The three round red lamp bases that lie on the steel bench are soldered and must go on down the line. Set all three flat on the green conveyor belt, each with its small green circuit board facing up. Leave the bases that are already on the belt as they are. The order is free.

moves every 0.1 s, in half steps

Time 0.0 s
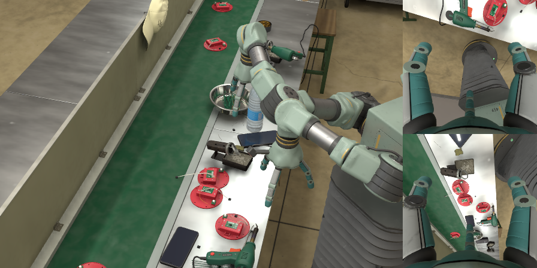C539 R545775640500600500551500414142t500418647i571541647m429541647e564731575 L564774541500600500449500586142t500582647i571459647m429459647e616723494

R504496500 L504498500
hold
R507496505502504500500
R509496515504510498500
R517494529506520495500
R524492542507528493500
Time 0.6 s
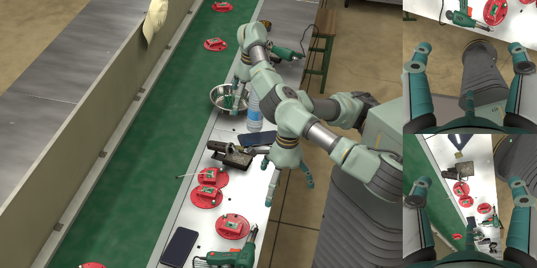C539 R546775642501600502547501412142t500418647i571541647m429541647e563732576 L564774540500600500449500586142t500582647i571459647m429459647e616723495

R533490555509538491500
R544486564513546489500
R553482574517556486500e458534552
R563476581521564484500e453544560
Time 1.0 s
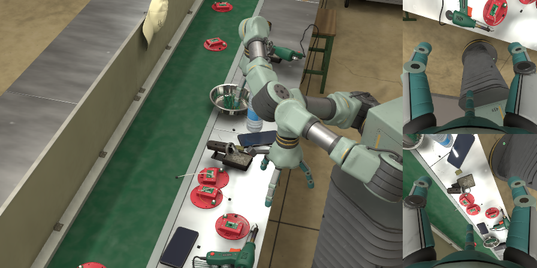C539 R553773653508599507524505403142t500418647i571541647m429541647e558734583 L564774541500600500449500586142t500582647i571459647m429459647e616723494

R574470586525572484500
R584464587531580483500
R594456584536588481500
R603448577540594480500
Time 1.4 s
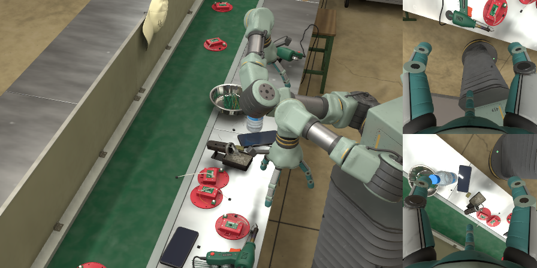C539 R566768668523596516481521404142t500418647i571541647m429541647e550741596 L564774541500600500449500586142t500582647i571459647m429459647e616723494

R610438567546600478500e461562606
R617428554552606479500e466568615
R618418540560612477500
R616410522568614476500
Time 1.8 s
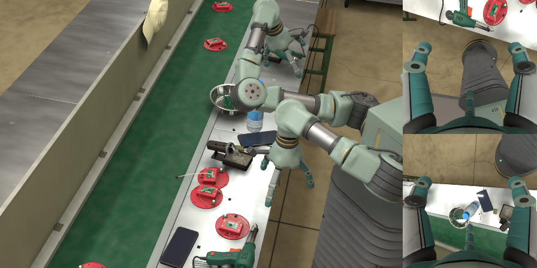C539 R585757678546586521436549440142t500418647i571541647m429541647e544751615 L564774541500600500449500586142t500582647i571459647m429459647e616723494

R610404500576616475500
R600400477582618475500
R586400456590618472500e516558639
R571404440596618469500e526556640
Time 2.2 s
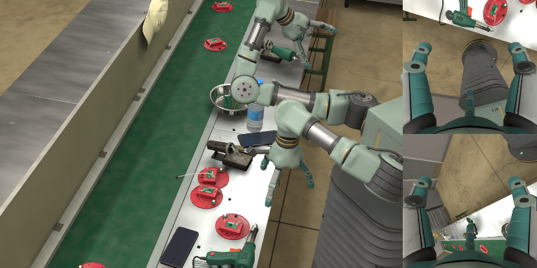C539 R603740676571568517430569518142t500418647i571541647m429541647e544760637 L564774541500600500449500586142t500582647i571459647m429459647e616723494

R551412423603616467500e539552643
R530422411607612464500e548542638
R507436401613608462500e558534633
R487452397617606460500e568522629
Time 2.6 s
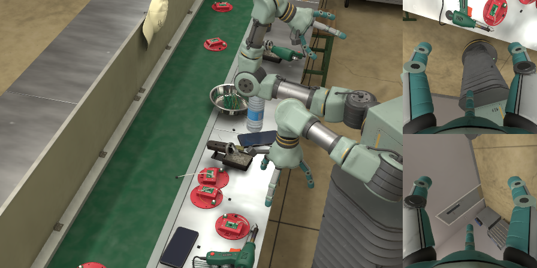C539 R609728664587549501471549582142t500418647i571541647m429541647e552768661 L564774541500600500449500586142t500582647i571459647m429459647e616723494

R469470398619602457500e575512622
R456488406618598453500
R444508417618592449500
R438526429618588447500e591486594
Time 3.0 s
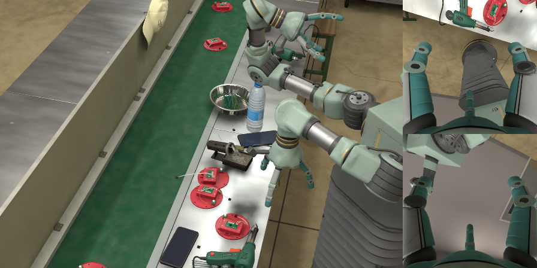C539 R602723645591532473536474590142t500418647i571541647m429541647e565769681 L564774541500600500449500586142t500582647i571459647m429459647e616723494

R435542444616582446500e592476586
R434554460612578444500e593468578
R438562475606574444500e590464566
R443568491602570445500e587460557
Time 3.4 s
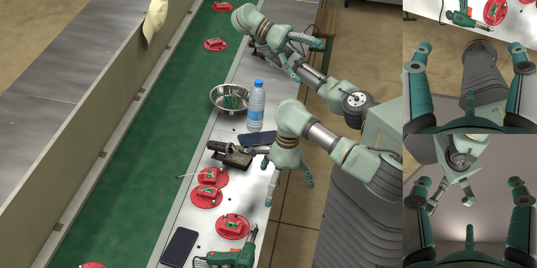C539 R592730637584528454547421539142t500418647i571541647m429541647e581764695 L564774541500600500449500586142t500582647i571459647m429459647e616723494

R452570506596564445500e582460547
R461570517588560446500e580458539
R470566527580556449500e571458530
R479562532572550453500e562460523
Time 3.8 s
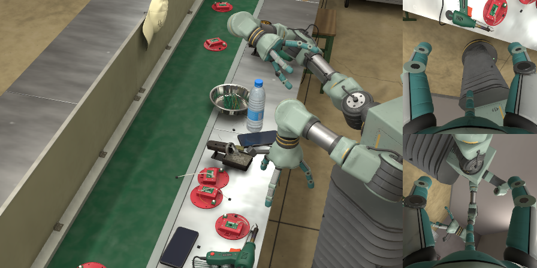C539 R582744638573532439516406470142t500418647i571541647m429541647e595756703 L564774541500600500449500586142t500582647i571459647m429459647e616723494

R485556535566546456500e558460517
R493548535559540461500e549462512
R497540534549536466500e543466508
R501532530542528472500
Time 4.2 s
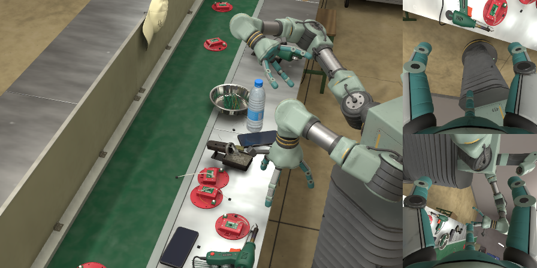C539 R579753644565537434483423439142t500418647i571541647m429541647e605749705 L564774541500600500449500586142t500582647i571459647m429459647e616723494

R502526526532524477500
R504518520525518484500
R505512514517512488500
hold
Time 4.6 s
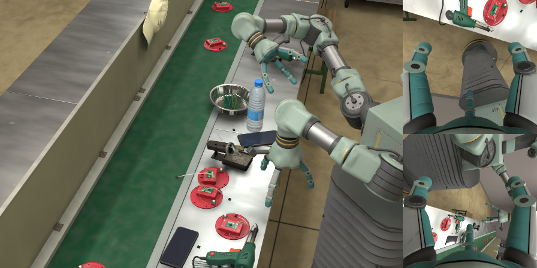C539 R579757648562541433467436431142t500418647i571541647m429541647e610745706 L564774541500600500449500586142t500582647i571459647m429459647e616723494

hold
hold
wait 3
R506496497
R508494497
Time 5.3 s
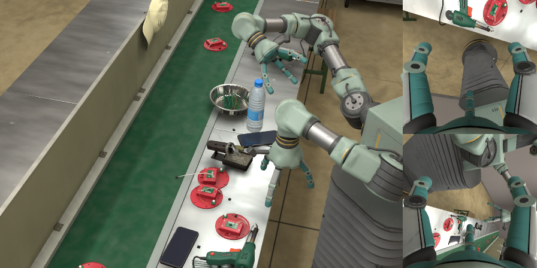C539 R579758649562541433465438430142t500418647i571541647m429541647e610745706 L564774541500600500449500586142t500582647i571459647m429459647e616723494

hold
hold
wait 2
R502498498
R500508496502500500500e490514501
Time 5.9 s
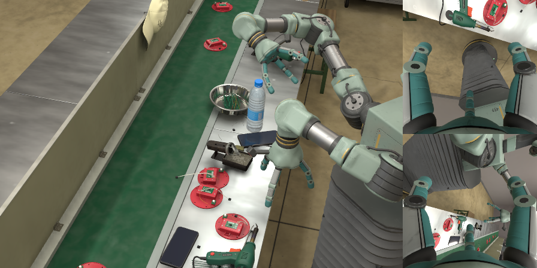C539 R580757648562541433465438430142t500418647i571541647m429541647e611744706 L564774541500600500449500586142t500582647i571459647m429459647e616723494

R495524492506498499500e478524500
R489546489512494499500e466536499
R482570481518492498500e447550495
R475590472524488500500e435560490
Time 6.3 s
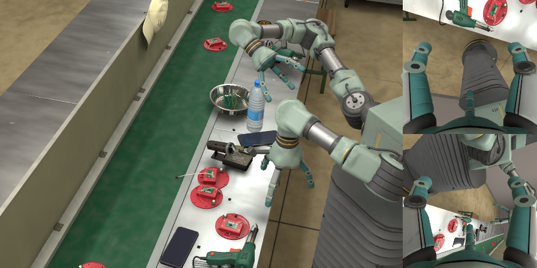C539 R577766647564545438467443425142t500418647i571541647m429541647e607749706 L564774541500600500449500586142t500582647i571459647m429459647e616723494

R468608459530486503500e420568481
R461618447537482509500e405574470
R456624434541480514500e396572459
R451622422544478522500
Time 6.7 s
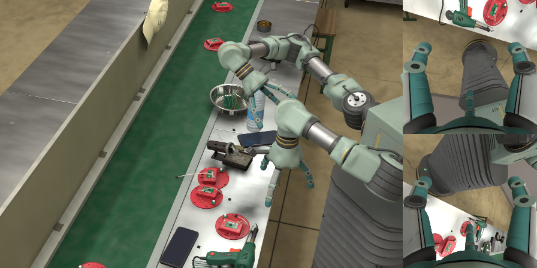C539 R571784640568557453476457413142t500418647i571541647m429541647e592761702 L564774541500600500449500586142t500582647i571459647m429459647e616723494

R446616410545478530500
R439606401544476540500e380546414 Le496502504
R434590393542476548500e381530404
R432570388539478557500e388512393
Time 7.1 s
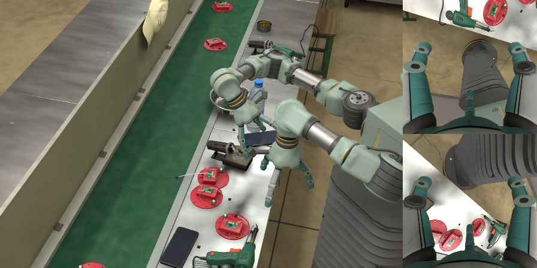C539 R559805623556581483498481402142t500418647i571541647m429541647e573769689 L563774541500600500449500586142t500582647i571459647m429459647e616723494

R432550386536480561500e398498391
R434532387528482564500e412486391
R438516393522482562500e427476396 Le494500505
R445502402515484557500e442472407
